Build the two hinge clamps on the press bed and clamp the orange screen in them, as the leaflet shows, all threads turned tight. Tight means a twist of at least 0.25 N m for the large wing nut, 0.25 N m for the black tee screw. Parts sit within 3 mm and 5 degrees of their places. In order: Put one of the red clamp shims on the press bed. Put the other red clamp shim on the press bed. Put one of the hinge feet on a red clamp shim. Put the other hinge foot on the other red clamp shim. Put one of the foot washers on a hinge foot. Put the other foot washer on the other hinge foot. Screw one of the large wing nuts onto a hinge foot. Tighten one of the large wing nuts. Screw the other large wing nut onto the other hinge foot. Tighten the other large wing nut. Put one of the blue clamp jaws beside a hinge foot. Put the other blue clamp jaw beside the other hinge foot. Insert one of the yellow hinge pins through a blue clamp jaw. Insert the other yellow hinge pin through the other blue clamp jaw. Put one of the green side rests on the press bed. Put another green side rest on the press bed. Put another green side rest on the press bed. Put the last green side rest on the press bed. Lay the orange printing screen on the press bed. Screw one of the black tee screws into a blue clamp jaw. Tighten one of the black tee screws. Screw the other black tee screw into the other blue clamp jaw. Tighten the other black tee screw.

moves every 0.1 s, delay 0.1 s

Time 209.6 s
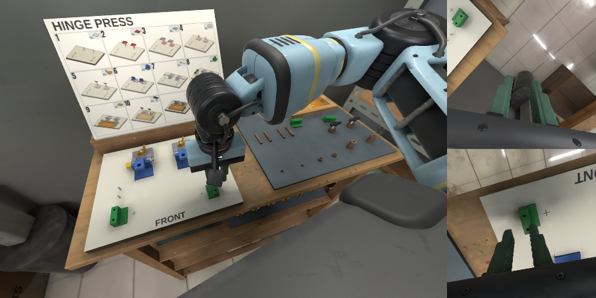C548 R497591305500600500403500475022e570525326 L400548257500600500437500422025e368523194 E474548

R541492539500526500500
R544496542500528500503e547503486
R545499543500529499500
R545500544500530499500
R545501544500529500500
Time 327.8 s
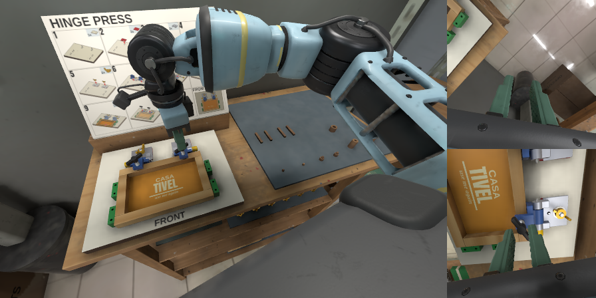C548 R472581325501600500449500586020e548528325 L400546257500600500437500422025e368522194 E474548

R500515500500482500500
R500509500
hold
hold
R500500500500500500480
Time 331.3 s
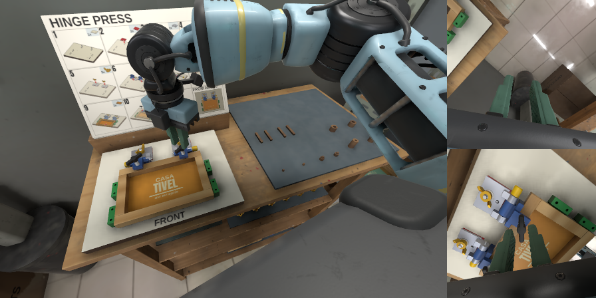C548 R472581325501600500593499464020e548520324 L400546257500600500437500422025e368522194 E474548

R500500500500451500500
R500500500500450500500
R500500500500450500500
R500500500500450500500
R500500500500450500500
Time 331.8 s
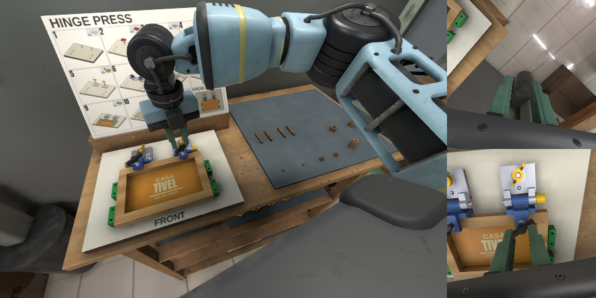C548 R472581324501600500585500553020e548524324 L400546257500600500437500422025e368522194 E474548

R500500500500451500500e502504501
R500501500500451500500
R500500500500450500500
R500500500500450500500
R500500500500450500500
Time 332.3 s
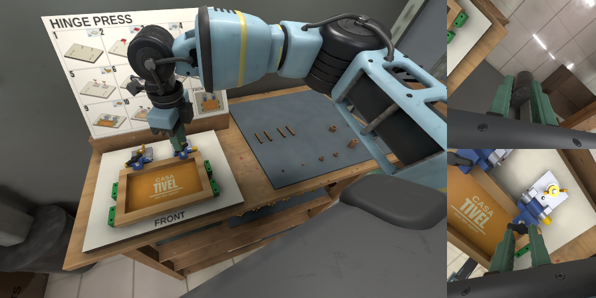C548 R472581325501600500509500600020e548527325 L400547257500600500437500422025e368522194 E474548

R500500500500450500500e502501500
R500502500500452500500
R500509500500463500500
R500516500500475500500
R501513500500488500500
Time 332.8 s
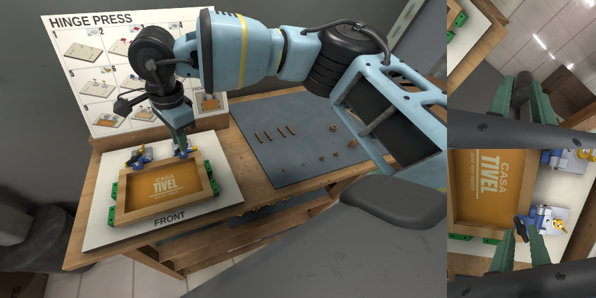C548 R472582325501600500431500572020e548529325 L400546257500600500437500422025e368522194 E474548

R500505500500496500500
hold
hold
R500500500500501500480
hold
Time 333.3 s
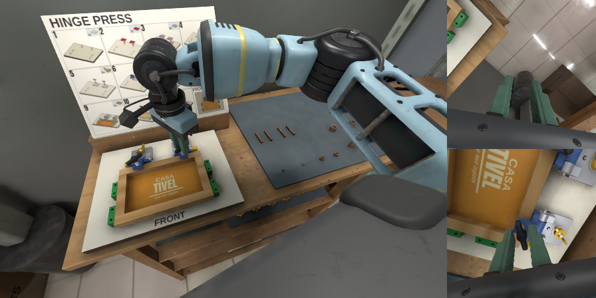C548 R472586325501600500423501564020e548531326 L400546257500600500437500422025e368522194 E474548

hold
hold
R500500500500503500500
R500500500500522500500
R500500500500543500500
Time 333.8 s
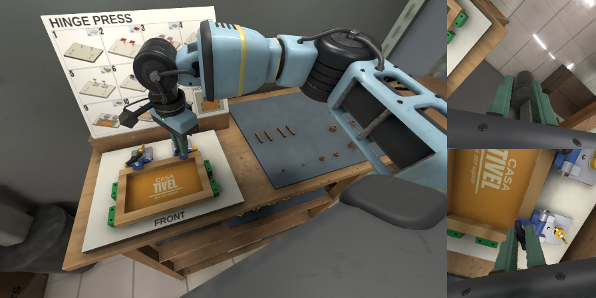C548 R472586325501600500424500565012e548531326 L400546257500600500437500422025e368522194 E474548

R500500500500553500500
R500500500500555500500e500493500
R500500500500555500500
R500500500500555500500
R500500500500555500500
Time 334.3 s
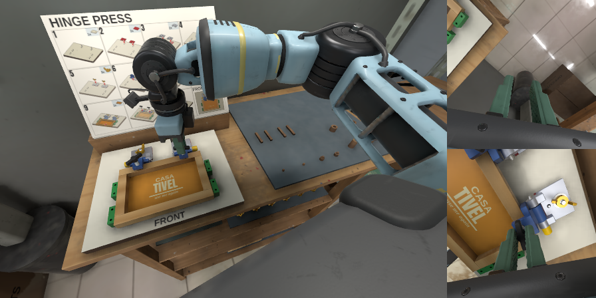C548 R472586324501600500505500600012e548529325 L400546257500600500437500422025e368522194 E474548

R499500500500554500500
R499500500500555500500e501494499
R500500500500555500500 Le500501501
R500500500500554500500e499491498
R500500500500555500500
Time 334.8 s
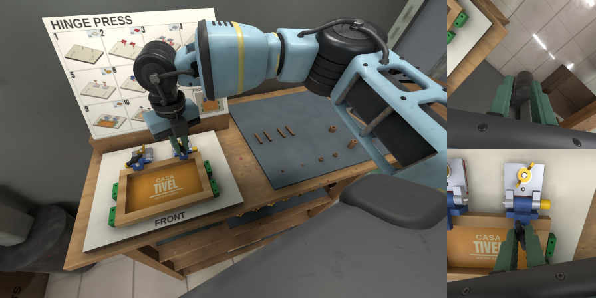C548 R472586325501600500588499548012e548527325 L400547257500600500437500422025e368522194 E474548

R500500500500555500500
R500500500500555500500
R500500501500554500500
R500500501500551500510
R500500501500532500508
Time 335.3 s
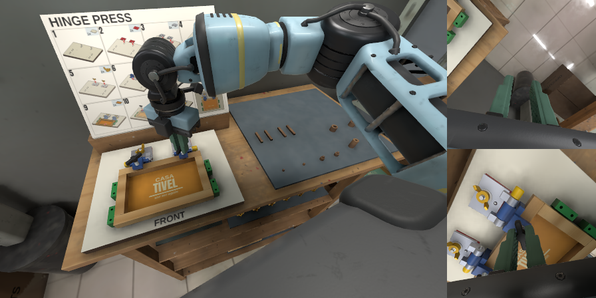C548 R472585324501600499587499451012e548523324 L400546257500600500437500422025e368522194 E474548

R500500500500512500500
hold
R500498500500499500500
R500490500500492500500
R500484500500482500500
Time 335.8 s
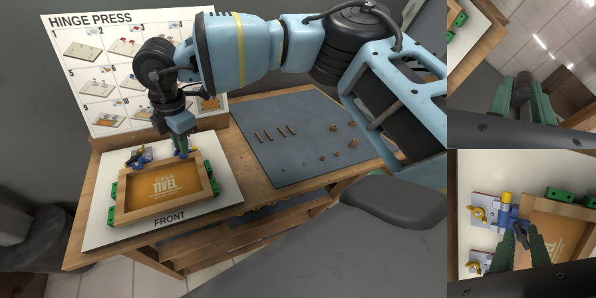C548 R472585324501600499570499428020e548522324 L400546257500600500437500422025e368522194 E474548

R500487500500468500500
R500496500500457500500
R500500500500451500500e500504501
R500501500500450500500
R500500500500450500500
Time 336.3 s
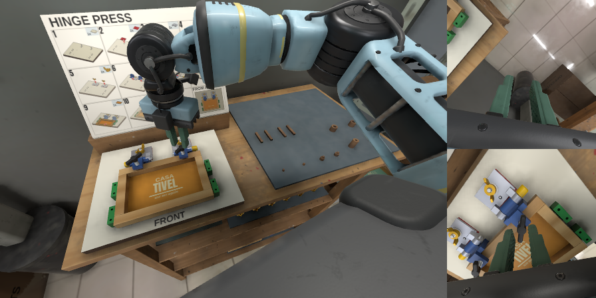C548 R472581324501600499598499483020e548522324 L400546257500600500437500422025e368522194 E474548

R500500500500450500500
R500500500501450500500
R500500500500451500500e501504501
R500500500500451500500
R500500500500450500500
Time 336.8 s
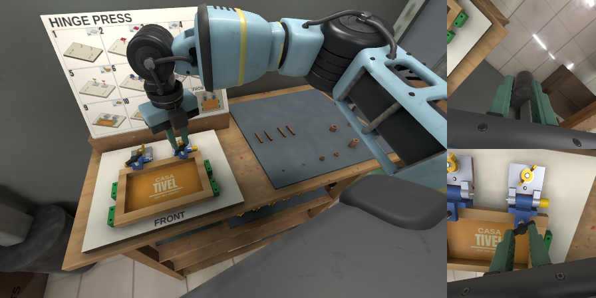C548 R472581324501600500573499568020e548526325 L400546257500600500437500422025e368522194 E474548

R500501499500450500500
R500500500500450500500
R500500500500450500500e501503500
R500500500500450500500
R500500500500450500500
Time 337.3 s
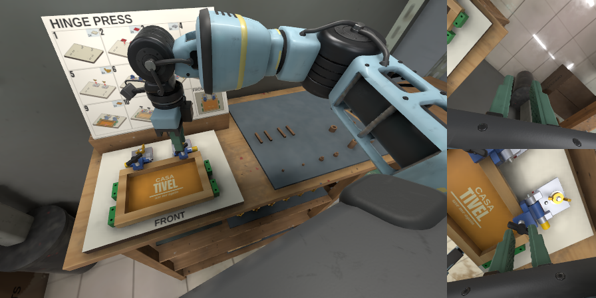C548 R472581325501600500489500599020e548529325 L400547257500600500437500422025e368523194 E474548

R500502500500452500500
R500509500500463500500
R500516500500475500500
R500513500500487500500
hold
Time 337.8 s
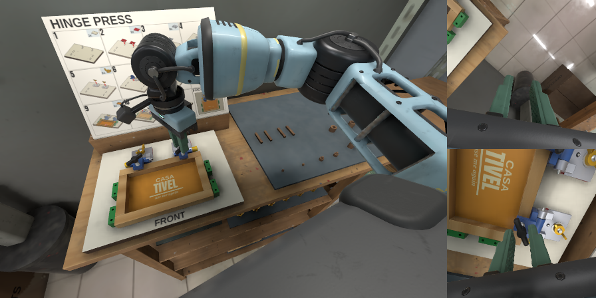C548 R472585325501600500425500566020e548533326 L400547257500600500437500422025e368523194 E474548

hold
hold
R500500500499500500480
hold
R500500500500500500500
hold
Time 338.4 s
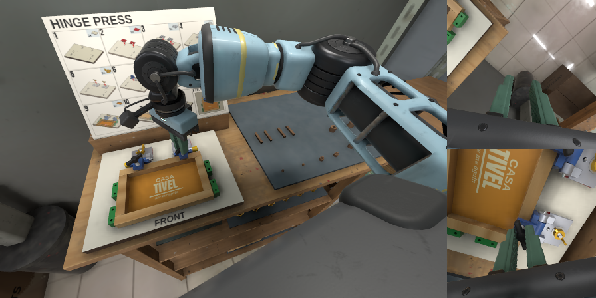C548 R472586325500600499422501563012e548534326 L400547257500600500437500422025e368523194 E474548

R500500500500512500500e501496500
R500500500500534500500
R500501500500550500500
R500501500500555500500
R500501500500555500500
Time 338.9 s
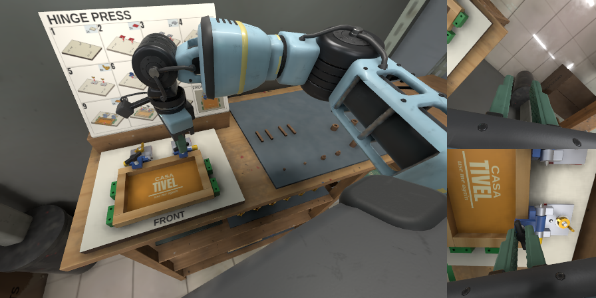C548 R472584324500600500455500589012e549530325 L400545256500600500437500422025e368522194 E474548

R500501500500555500500e500495499
R500501500500555500500
R500501500500555500500
R500501500500555500500
R500501500500555500500e499494499
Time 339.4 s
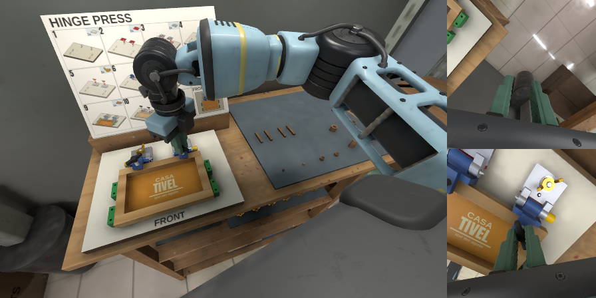C548 R472585324500600500553500585012e548529326 L400546257500600500437500422025e368522194 E474548

R500501500500555500500
R500501500499555500500
R500501500499555500500
R500501500500555500500e500491498
R500501500500555500500
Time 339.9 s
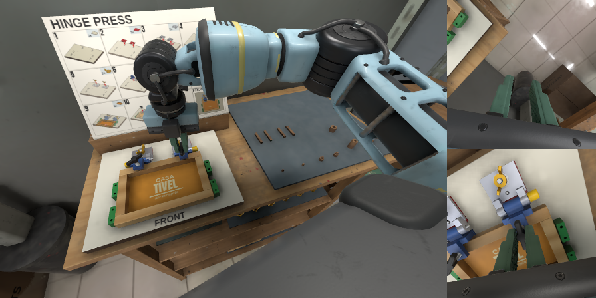C548 R472586325501600500600499499012e548528325 L400547257500600500437500422025e368523194 E474548

R500501500500555500500
R500500500500543500510
R500500500500522500508
hold
hold
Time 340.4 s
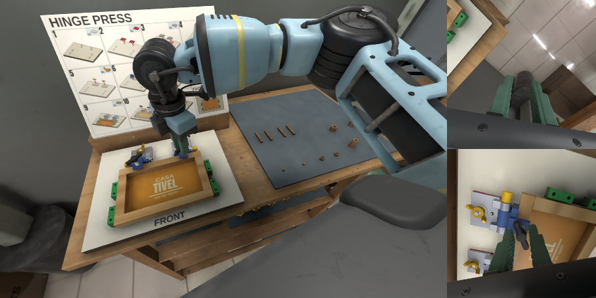C548 R472586324501600500569499428020e548524324 L400546257500600500437500422025e368522194 E474548

R500495501500495500500
R500486501500488500500
R500484500500476500500
R500491500500462500500
R500499500500453500500
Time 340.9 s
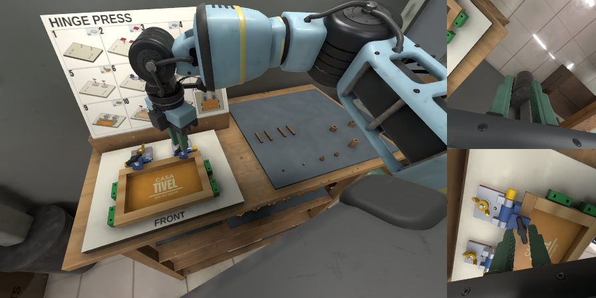C548 R472581325500600500581500442020e548523324 L400546257500600500437500422025e368522194 E474548

R500501500500451500500
R500501500500451500500
R500500500500450500500e500504501
R500500500500450500500
R500500500500450500500
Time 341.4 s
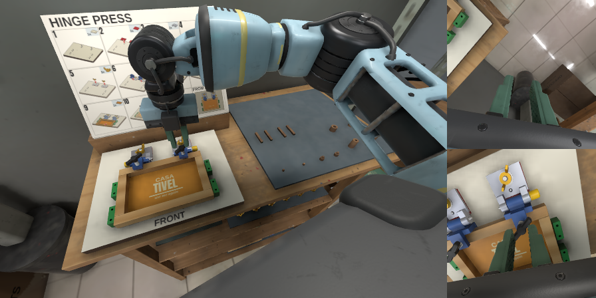C548 R472581325501600500596499527020e548526325 L400546257500600500437500422025e368522194 E474548

R500501500500450500500
R500500500500451500500
R500500500500451500500e500502500
R500500500500450500500
R500500500500450500500
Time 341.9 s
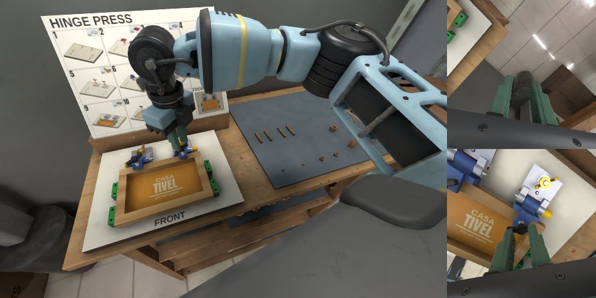C548 R472581325501600500537500593020e548529325 L400546257500600500437500422025e368522194 E474548

R500500500500451500500
R500500500500451500500
R500500500500450500500
R500505500500457500500e502504501
R500514500500469500500e502507501
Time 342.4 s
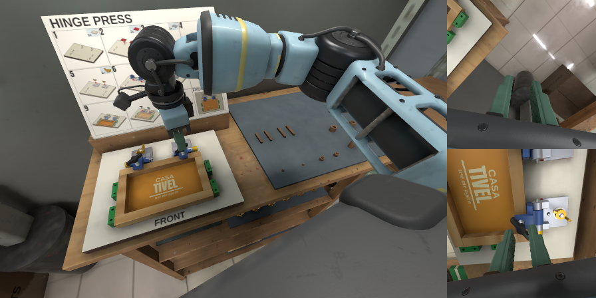C548 R472581325501600500448500585020e548531326 L400546257500600500437500422025e368522194 E474548

R500515500500482500500e501507501
R499507500
hold
R500499500500500500500
hold
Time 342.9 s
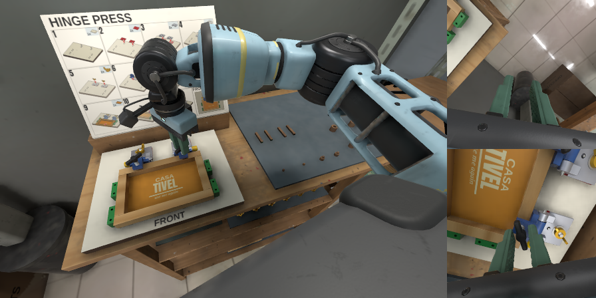C548 R472586325501600500424500565020e548533326 L400546257500600500437500422025e368522194 E474548

hold
R500500500500500500480
hold
hold
hold
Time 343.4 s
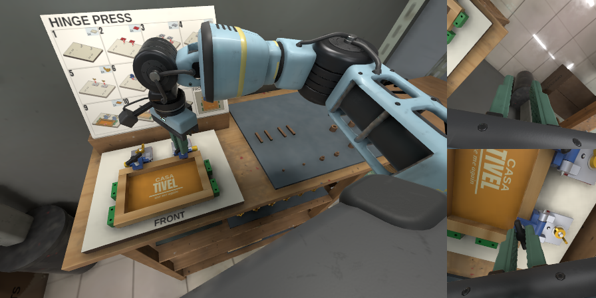C548 R472586325501600500424501565012e548533326 L400546257500600500437500422025e368522194 E474548

R500500500500508500500
R500500500500523500500
R500500500500535500500
R500500500500538500500
R500500500500536500500
